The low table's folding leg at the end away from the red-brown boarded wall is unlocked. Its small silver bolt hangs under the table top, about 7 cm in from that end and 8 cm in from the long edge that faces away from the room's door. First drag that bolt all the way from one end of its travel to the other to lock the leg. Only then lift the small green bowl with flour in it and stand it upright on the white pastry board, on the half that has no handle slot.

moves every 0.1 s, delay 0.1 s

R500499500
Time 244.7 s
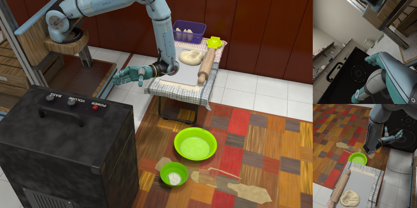C544 R464720519464491407407500537096t515488623i521606624m504606625r487607622l472604602e485637561

R499501501499500497500
R498504502498501494500
R497509504496502488500
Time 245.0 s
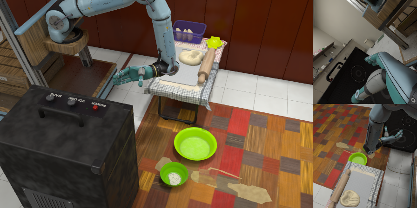C544 R464720519463491407407501537096t515488623i521606624m504606625r487607622l472604602e485637561

R496513505495504483500
R496517507494505479500
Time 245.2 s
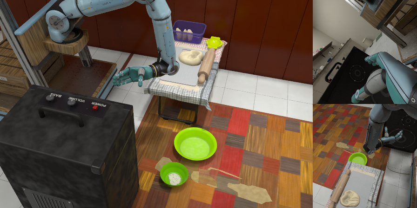C544 R464722519462491408408508537096t515488623i521606624m504606625r487607622l472604602e485636561

R496519507493506477500
R497521508493506476500
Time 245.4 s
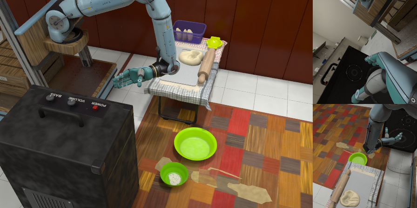C544 R463725520459493409410519540096t515488623i521606624m504606625r487607622l472604602e484635561

R498522507493506476500
R499523508493507475500
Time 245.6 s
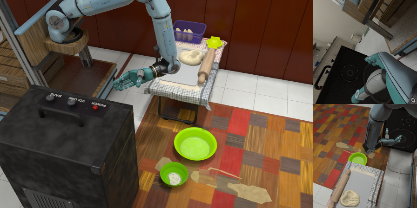C544 R462728522455495411415532541096t515488623i521606624m504606625r487607622l472604602e484634561

R500524507493507475500
R502524507493508475500
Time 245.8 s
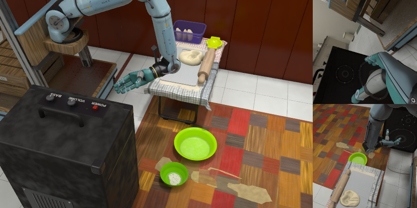C544 R462732523451498413422545543096t515488623i521606624m504606625r487607622l472604602e483633561

R503524507494508475500
R504524507494509476500
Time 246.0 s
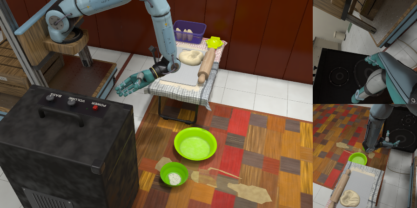C544 R462737524447501415430557544096t515488623i521606624m504606625r487607622l472604602e483632561

R505524506494509476500
R506525506494509476500
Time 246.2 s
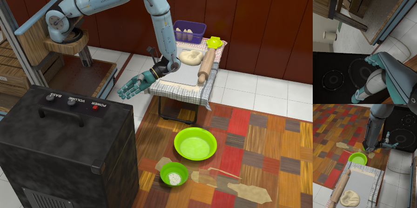C544 R463741525444505417441567545096t515488623i521606624m504606625r487607622l472604602e482631560

R507524505494509475500
R509524505495510475500
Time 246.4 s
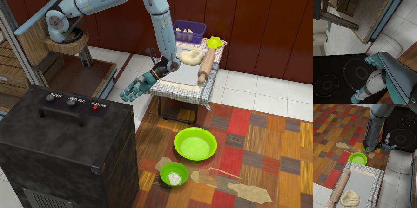C544 R464745526441510420452575545096t515488623i521606624m504606625r487607622l472604602e482630560

R510523504495510476500
R511523503495511476500
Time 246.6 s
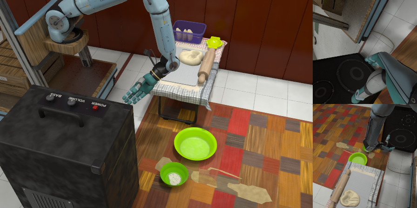C544 R465749527438516423465582545096t515488623i521606624m504606625r487607622l472604602e481629560

R512522502495511476500
R513522502496511476500
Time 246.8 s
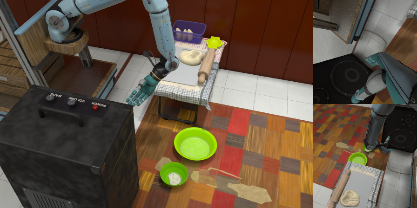C544 R467753528436521426479587544096t515488623i521606624m504606625r487607622l472604602e481628560

R513521501496510476500
R514520500496510476500
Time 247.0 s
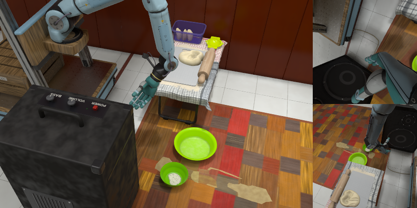C544 R469757528435528429493590543096t515488623i521606624m504606625r487607622l472604602e480628560

R515519499496511476500
R515518498496511476500
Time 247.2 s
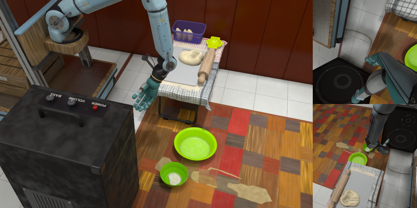C544 R471761528435535432507591540096t515488623i521606624m504606625r487607622l472604602e480627561

R515517497497511476500
R516516496497511476500
